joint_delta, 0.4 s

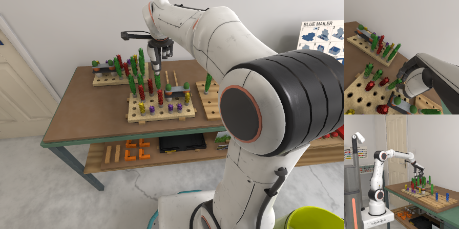R joints -16 6 95 -26 52 8, 662 155 203, -1 0 -100, 100 1 -1, 17, tips 22 48 176, 34 87 178, 9 85 178, -15 61 80, -31 59 72. Torso joints 326. Base. Camera 18 149 629, 65 -7 -76, -10 -100 0

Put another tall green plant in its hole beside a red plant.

R503501504502488502485t501508498i499495499m500496499r500500500l501500500 B500500500
